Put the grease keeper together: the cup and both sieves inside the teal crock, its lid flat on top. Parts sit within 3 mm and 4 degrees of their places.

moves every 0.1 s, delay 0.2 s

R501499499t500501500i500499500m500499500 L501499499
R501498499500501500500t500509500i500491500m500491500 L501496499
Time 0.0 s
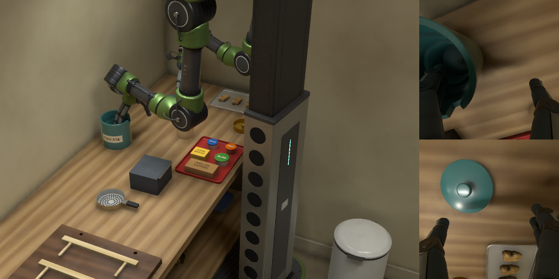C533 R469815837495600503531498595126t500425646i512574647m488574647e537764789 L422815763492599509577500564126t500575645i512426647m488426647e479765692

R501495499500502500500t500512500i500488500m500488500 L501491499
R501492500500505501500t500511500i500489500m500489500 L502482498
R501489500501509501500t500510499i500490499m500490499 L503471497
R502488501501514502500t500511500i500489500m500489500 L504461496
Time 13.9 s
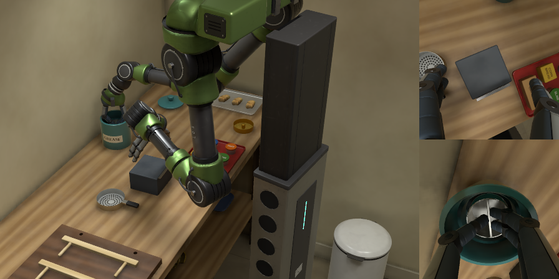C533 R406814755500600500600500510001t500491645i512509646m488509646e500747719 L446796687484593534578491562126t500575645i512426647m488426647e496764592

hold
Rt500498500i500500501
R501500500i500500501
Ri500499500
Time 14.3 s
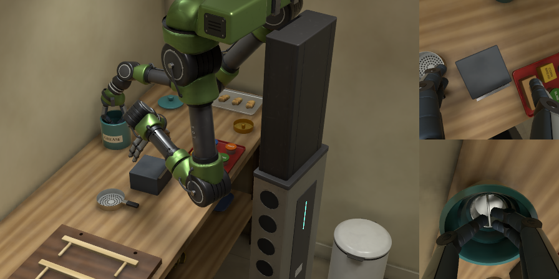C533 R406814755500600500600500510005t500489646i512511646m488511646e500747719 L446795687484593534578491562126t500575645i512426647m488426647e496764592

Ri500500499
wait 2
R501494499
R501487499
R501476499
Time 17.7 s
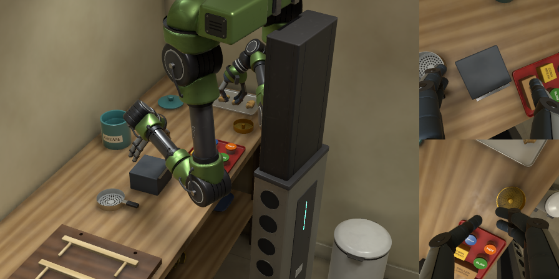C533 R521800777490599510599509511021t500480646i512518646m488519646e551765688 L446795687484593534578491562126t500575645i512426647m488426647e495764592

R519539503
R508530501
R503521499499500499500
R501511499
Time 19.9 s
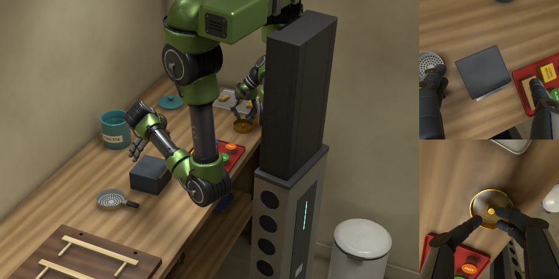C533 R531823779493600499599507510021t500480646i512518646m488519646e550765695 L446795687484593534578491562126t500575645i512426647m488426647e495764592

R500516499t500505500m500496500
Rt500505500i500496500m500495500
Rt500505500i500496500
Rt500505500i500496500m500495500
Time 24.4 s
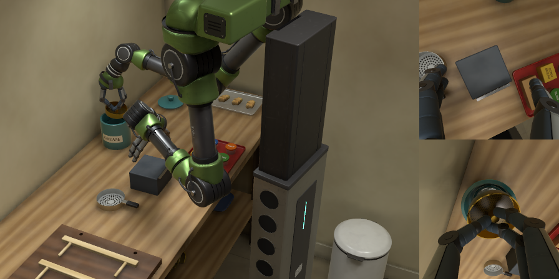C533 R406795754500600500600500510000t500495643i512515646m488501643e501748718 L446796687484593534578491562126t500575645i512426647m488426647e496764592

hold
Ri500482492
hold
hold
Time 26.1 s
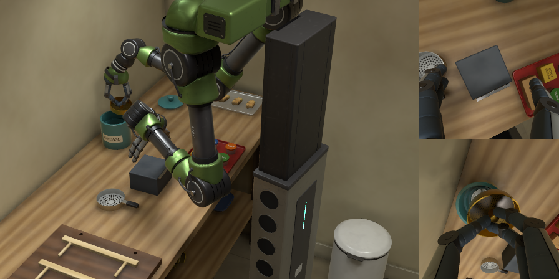C533 R410791756499600501600501510000t500494643i512515646m488502643e506751718 L446796687484593534578491562126t500575645i512426647m488426647e496764592

R574497514
R575498514497500497500m500509504
R575499514497500497500
R575499515497500496500
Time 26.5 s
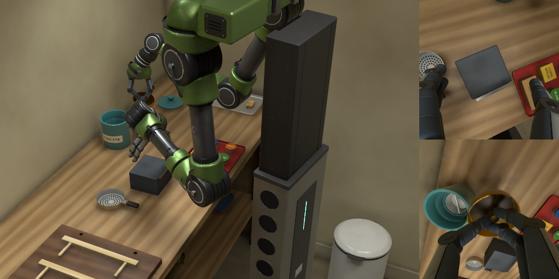C533 R432788760500600499600500510000t500494643i512515646m488502643e520758715 L446795687484593534578491562126t500575645i512426647m488426647e496764592

R575500515497500497500
R574500514497500497500
R575500514497500497500
R574500514497500497500
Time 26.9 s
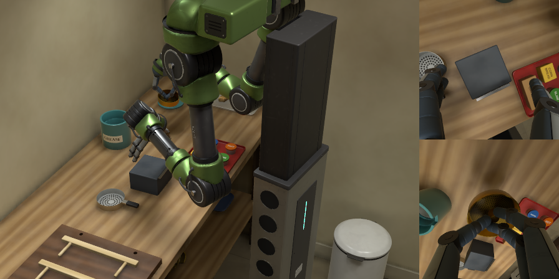C533 R458788765503600496599497510000t500494643i512515646m488502643e532762712 L446795687484593534578491562126t500575645i512426647m488426647e496764592

R574500514497500497500
R574500515498501497500
R574502514498501498500
R574505514499502498500
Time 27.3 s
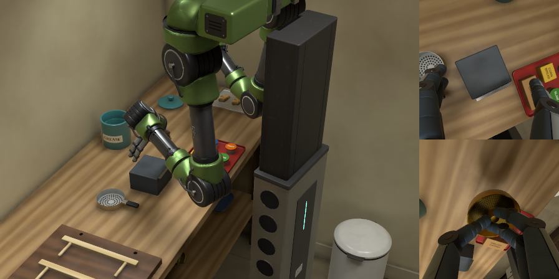C533 R482788770505600492599495510000t500494643i512515646m488502643e541764708 L446795687484593534578491562126t500575645i512426647m488426647e496764592

R573513514498501497500
R570521513498501497500
R563534512498500496500
R555545510498500496500
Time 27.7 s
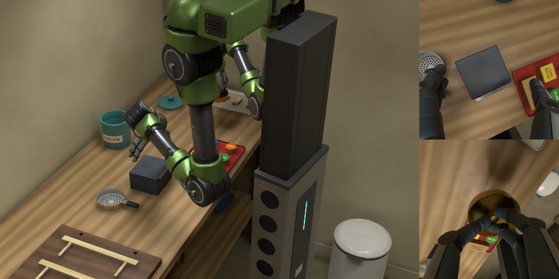C533 R506790775507599490599494508000t500494643i512515646m488502643e546764705 L446795687484593534578491562126t500575645i512426647m488426647e496764592

R542554508497499496500
R531558506496499497500
R519554503496498498500
R511546502
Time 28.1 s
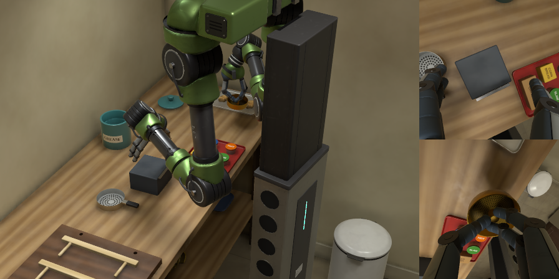C533 R524803778510599487599491508000t500494643i512515646m488502643e549765703 L446795687484593534578491562126t500575645i512426647m488426647e495764592

R505534500499499499500
R503523499500499499500
hold
hold
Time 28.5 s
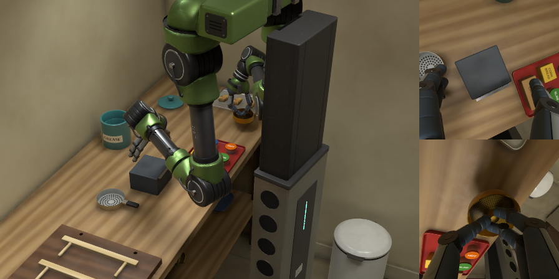C533 R529819779512598484599489510000t500494643i512515646m488502643e549765704 L446796687484593534578491562126t500575645i512426647m488426647e495764592

R500501499
hold
hold
hold
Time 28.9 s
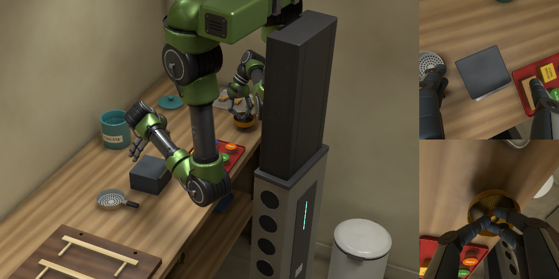C533 R529822779513598484599489511000t500494643i512515646m488502643e549765704 L446795687484593534578491562126t500575645i512426647m488426647e496764592

hold
hold
R500498499
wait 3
R500503499t500509496
R500508498
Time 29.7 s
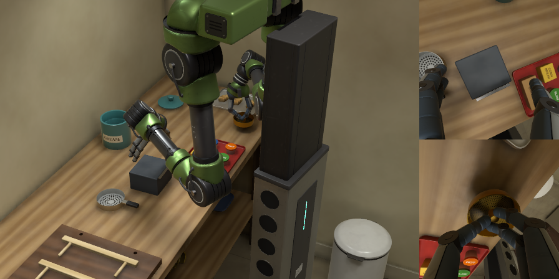C533 R529822779513598484599489511000t500494643i512515646m488502643e549765704 L446796687484593534578491562126t500575645i512426647m488426647e496764592

R500514498
R500517498
R501516499
R501513499
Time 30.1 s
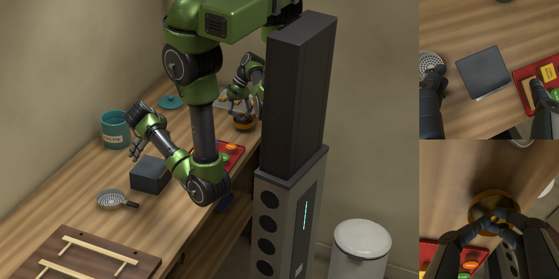C533 R529825779513598484599488511000t500494643i512515646m488502643e549765704 L446795687484593534578491562126t500575645i512426647m488426647e495764592

R501508499
hold
R500501499
hold
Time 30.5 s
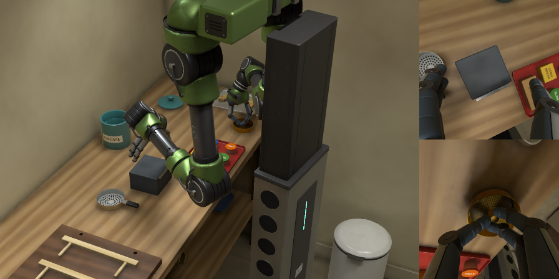C533 R529829779513598484599489511000t500494643i512515646m488502643e549765705 L446796687484593534578491562126t500575645i512426647m488426647e495764592

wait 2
Rt500504498i500489495m500505502
Rt500499500i500499500m500501500
Rt500498500i500501500m500502500
Rt500497500i500502500m500503500
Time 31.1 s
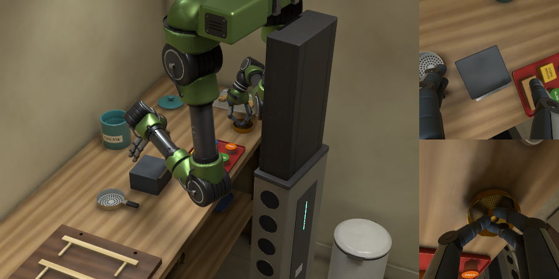C533 R529829779513598484599488511000t500494643i512515646m488502643e549765705 L446796687484593534578491562126t500575645i512426647m488426647e495764592

Rt500496500i500503500m500505501
Rt500490501i500507500m500514503
Rt500488502i500508500m500520504
Rt500490502i500507499m500522504
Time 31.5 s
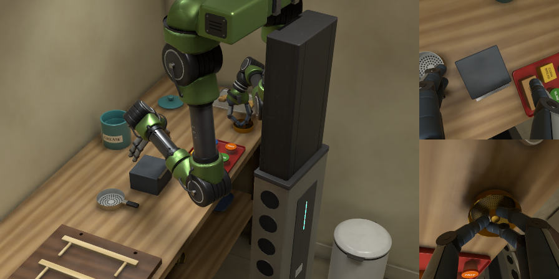C533 R529829779513598484599489511003t500491643i512519647m488502642e549765705 L446795687484593534578491562126t500575645i512426647m488426647e496764592

Rt500491502i500505499m500520503
Rt500493501i500499500m500505501
R500498500i500495500m500498500
R500494500t500496500i500493500m500495500
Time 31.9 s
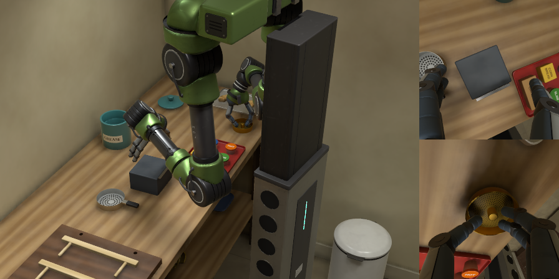C533 R529829779513598484599489511029t500480645i512528646m488524646e549765705 L446796687484593534578491562126t500575645i512426647m488426647e495764592

R499488501t500498500i500495500
R498480502t500501500
R497474503t500503500
R497472503
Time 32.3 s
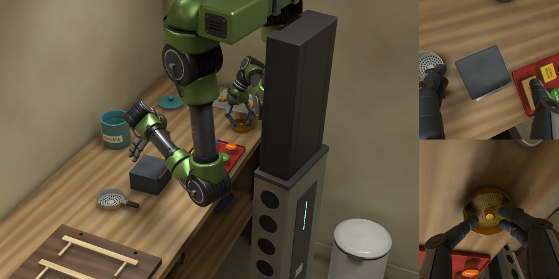C533 R529829779513598484599489511031t500475646i512523646m488523646e549765705 L446796687484593534578491562126t500575645i512426647m488426647e495764592

R497475503
R498481502
R499488501
hold
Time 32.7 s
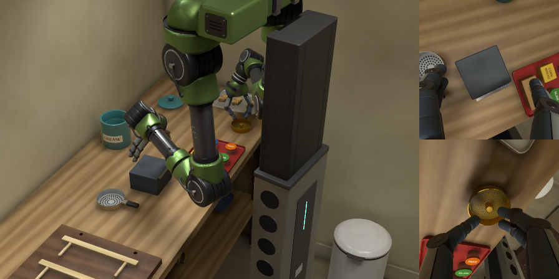C533 R528821781513598484599489511028t500477646i512521647m488522647e549764706 L446795687484593534578491562126t500575645i512426647m488426647e496764592

hold
hold
hold
R500495500
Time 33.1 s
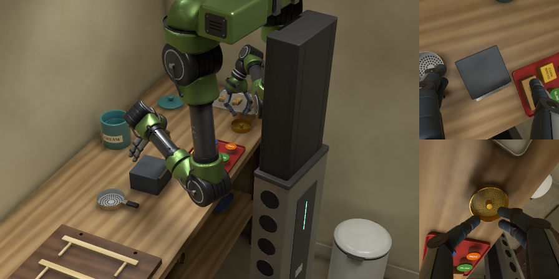C533 R528817781513598484599489511027t500477646i512521647m488522647e548764706 L446795687484593534578491562126t500575645i512426647m488426647e496764592

R499489501t500503500i500497500m500497500
R498480502502500502500t500505498i500496499m500496499
R498473502503500504500t500503500i500498500m500497500
R501474500505500505500t500506498i500496499m500496499
R504479498505500506500t500499500i500501500m500501500
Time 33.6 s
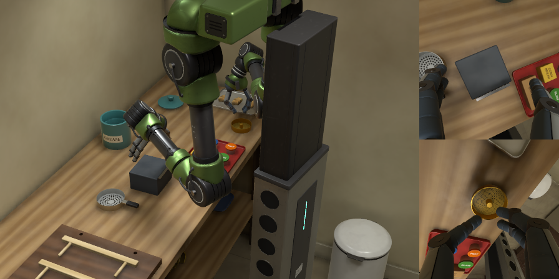C533 R527815782513598484599489511023t500480645i512519646m488520646e548764707 L446795687484593534578491562126t500575645i512426647m488426647e496764592

R508488494505500506500t500499501i500500501m500500501
R511495492505500506500i500501501m500501501
R510505492506500507500
R507514493506501507500t500497500i500503500m500503500
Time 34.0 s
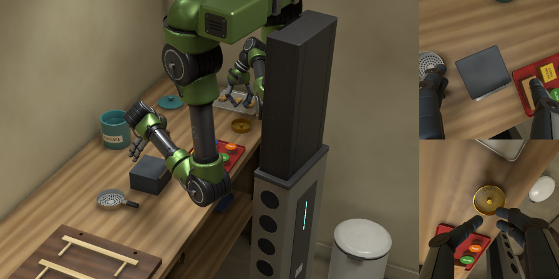C533 R528807782506599490599495510020t500481645i512519647m488519647e549765704 L446795687484593534578491562126t500575645i512426647m488426647e496764592

R504521495506501508500
R502525496505500508500t500497500
R500522498504500507500
R500518498
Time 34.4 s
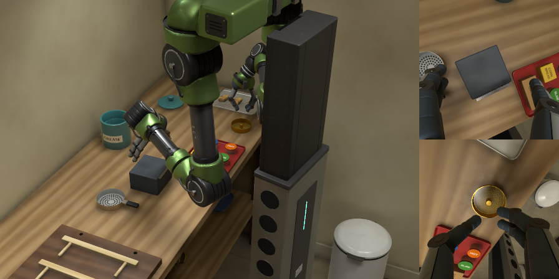C533 R530812780498600497599503510025t500478646i512521647m488521647e550765698 L446795687484593534578491562126t500575645i512426647m488426647e495764592

R500510499
hold
hold
hold
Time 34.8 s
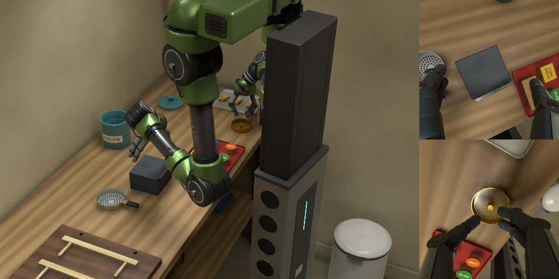C533 R530817780493600499599507510027t500477646i512522647m488522647e550765696 L446795687484593534578491562126t500575645i512426647m488426647e495764592

R500503499t500501500i500499500m500499500
R500508499t500505499i500496499m500496499
R499516499t500503500i500497500m500497500
R499522499t500506498i500495499m500495499
R499525499501500500500t500499500i500500501m500500501
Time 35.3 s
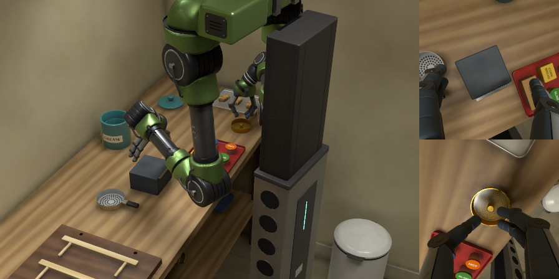C533 R530819780493600499599507510023t500480645i512520646m488520646e550765696 L446795687484593534578491562126t500575645i512426647m488426647e495764592

R499525499t500503500i500496500m500497500
R499521499t500503501i500496500m500496500
R499515499i500494500m500494500
R500508499t500504500i500495500m500495500
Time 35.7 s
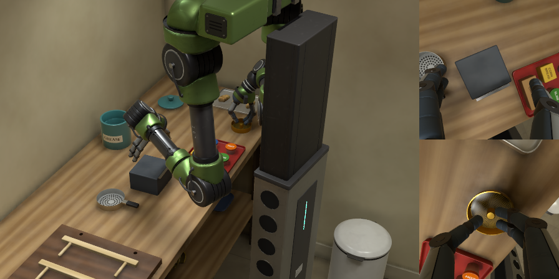C533 R529827780493600499599507510017t500482645i512517647m488517647e550765696 L446795687484593534578491562126t500575645i512426647m488426647e495764592

Rt500505500i500495500m500495500
Rt500505500i500495500m500495500
Rt500503499i500497499m500497499
Rt500509495i500492496m500492496
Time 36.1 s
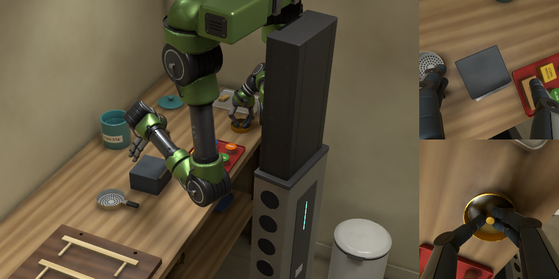C533 R529830780493600500599507510007t500487646i512511647m488512647e550765696 L446795687484593534578491562126t500575645i512426647m488426647e495764592

Rt500516492i500487494m500487494
Rt500518491i500486494m500486494
hold
R500497499
R500492498i500487494
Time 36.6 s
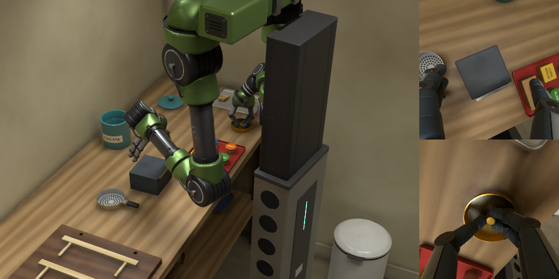C533 R529830780493600500599507510004t500489644i512509646m488510646e550765696 L446796687484593534578491562126t500575645i512426647m488426647e495764592

R500481498
R499468498
R496453498
R490441497
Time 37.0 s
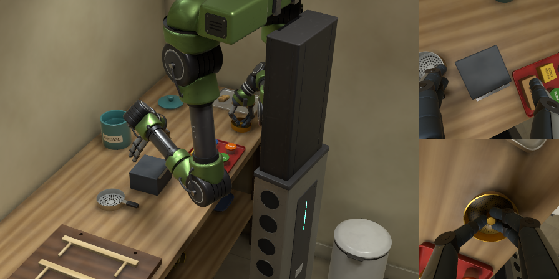C533 R529828780493600500599507510003t500489644i512509646m488510646e550765695 L446796687484593534578491562126t500575645i512426647m488426647e495764592

R481435495
R470435492500500499500
R457442490
R446452487m500486494
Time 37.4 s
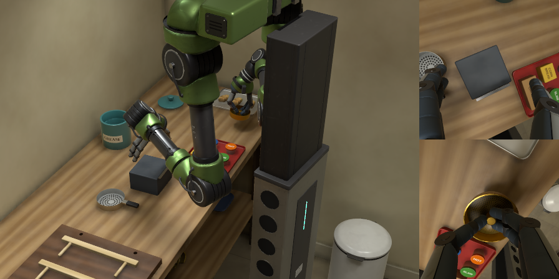C533 R526812779493600500599507510003t500489644i512509646m488510646e550765695 L446795687484593534578491562126t500575645i512426647m488426647e495764592

R437465486500500499500
R432477485
R429486484
R427493484500500500500
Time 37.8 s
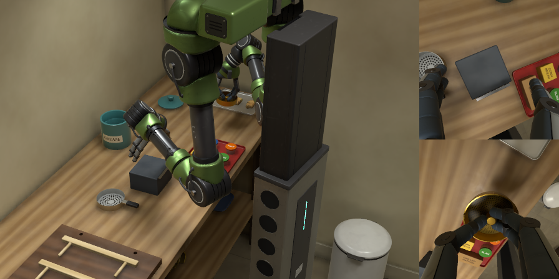C533 R511795776495600500599505510003t500489644i512509646m488510646e549765697 L446795687484593534578491562126t500575645i512426647m488426647e495764592

R426497483500500500500
R426499483500500499500
R426499483
R426499484
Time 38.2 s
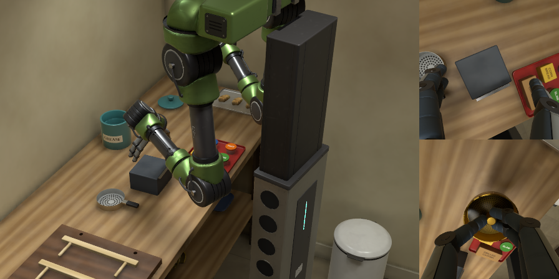C533 R487792771496600500599504510003t500489644i512509646m488510646e546765701 L446796687484593534578491562126t500575645i512426647m488426647e495764592

R426499484500500500500
R426499484500500500500
R426499484500500499500
R426499484
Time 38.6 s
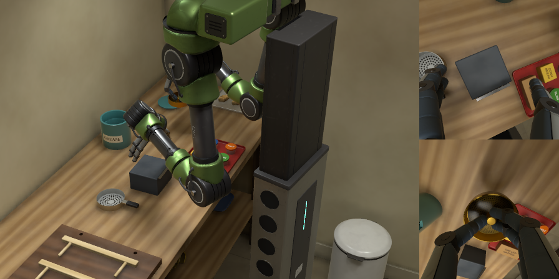C533 R464792766498600500599502510003t500489644i512509646m488510646e538763707 L446795687484593534578491562126t500575645i512426647m488426647e496764592

R426499484
R426500484500500500500
R428501484t500515493i500486494m500485493
R431502485500500500500
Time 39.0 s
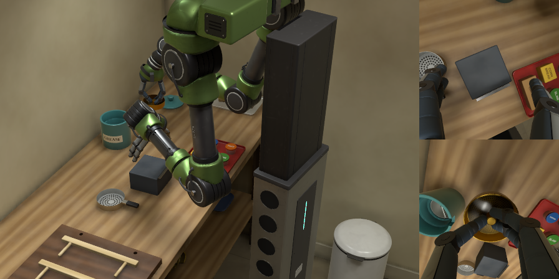C533 R440792762499600500599501510003t500489644i512509646m488510646e524759713 L446796687484593534578491562126t500575645i512426647m488426647e496764592

R438503486
R448504488
R461506491
R474507494
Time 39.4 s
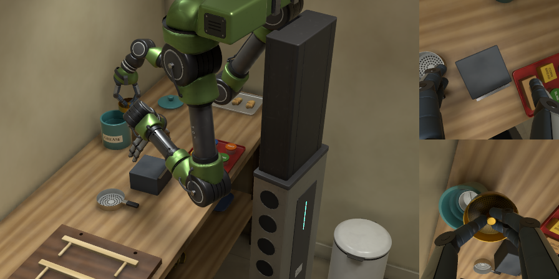C533 R419793757500600500599500510003t500489644i512509646m488510646e508752717 L446796687484593534578491562126t500575645i512426647m488426647e496764592

R486506497
hold
R499501500
hold
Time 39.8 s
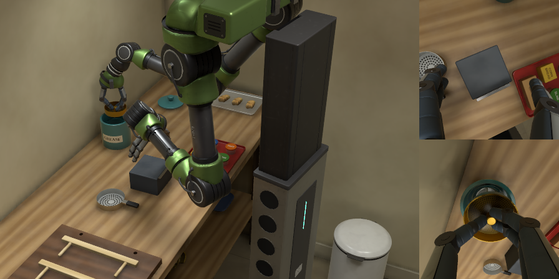C533 R406795754500600500599500510003t500489644i512509646m488510646e501748718 L446796687484593534578491562126t500575645i512426647m488426647e496764592

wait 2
R501499499
hold
R501501499
R501506500
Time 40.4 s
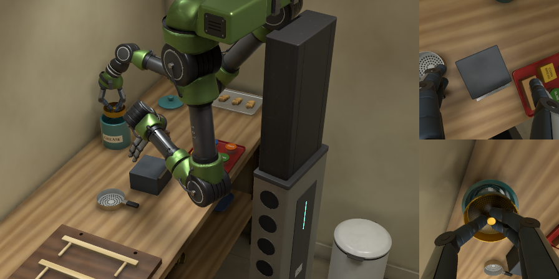C533 R405796754500600500599500510003t500489644i512509646m488510646e500747718 L446796687484593534578491562126t500575645i512426647m488426647e496764592

R501515500501500500500
R501525501
R501530500
R501529500501500500500
